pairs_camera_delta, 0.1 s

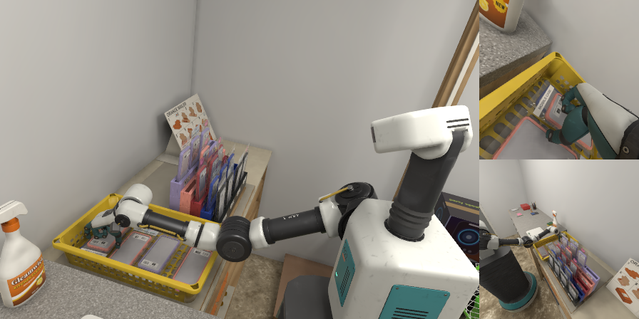R -429 267 1033, -13 85 52, -98 -20 7, 55, tips 15 8 124, 21 42 63, 4 113 125, -10 38 59, -21 38 54. Base. Camera 1650, 13 -88 -45

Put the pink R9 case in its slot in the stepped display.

position x=+0 y=-4 z=-3 rotation rx=-0.1 ry=+0.0 rz=-0.1 grip=+1 thumb thumb_x=+0 thumb_y=+0 thumb_z=+0 index index_x=+0 index_y=+0 index_z=+0 middle middle_x=+0 middle_y=+0 middle_z=+0 ring ring_x=+0 ring_y=+0 ring_z=+0 little little_x=+1 little_y=+0 little_z=+0 | base forward=+0 left=+0 turn_left=+0.0
